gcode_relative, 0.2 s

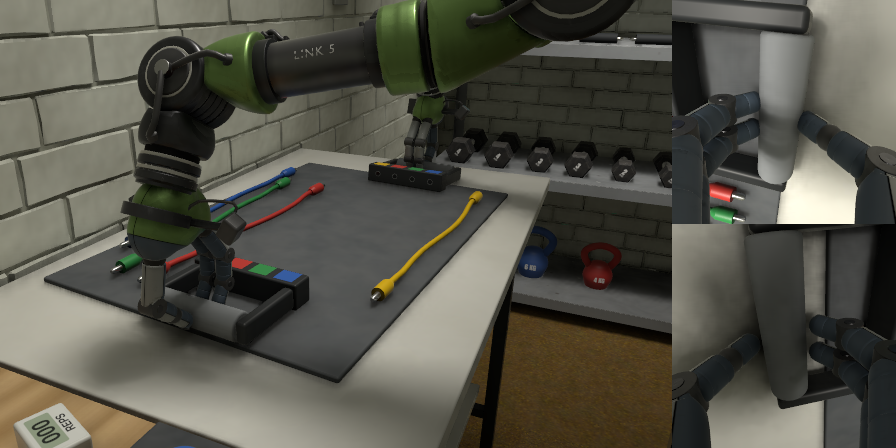R 457 -368 25, 0 27 -96, 1 96 27, 37, tips 0 -27 146, 12 27 147, -12 27 147. L 439 336 35, 0 -22 -98, -1 98 -22, 25, tips 0 18 142, 12 -24 146, -12 -24 146. Base. Camera 34 751 349, 45 -81 -36, -87 -49 1

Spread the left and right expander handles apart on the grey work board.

T1 G91 G1 X-0.1 Y0.0 Z-0.3 A0.0 B0.0 C0.0 S27.9
T1 M100 (thumb) 0.0 3.7 0.0
T1 M100 (index) 0.0 -2.9 0.0
T1 M100 (middle) 0.0 -2.9 0.0
T2 G91 G1 X0.0 Y0.0 Z0.0 A0.0 B0.0 C0.0 S10.2
